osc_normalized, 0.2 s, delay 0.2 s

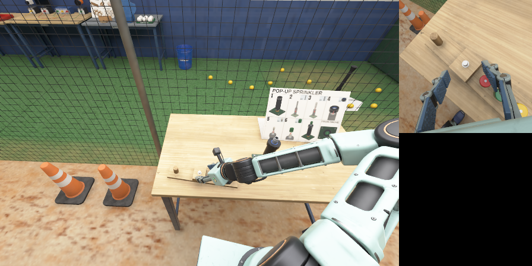R 385 206 82, 32 50 -81, 85 -53 1, 72. Base. Camera -2 151 778, 66 14 -74, 21 -98 0

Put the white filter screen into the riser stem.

[0.043, 0.064, -0.060, -0.015, 0.010, -0.010, 0.48, 0.000, 0.000, 0.000]
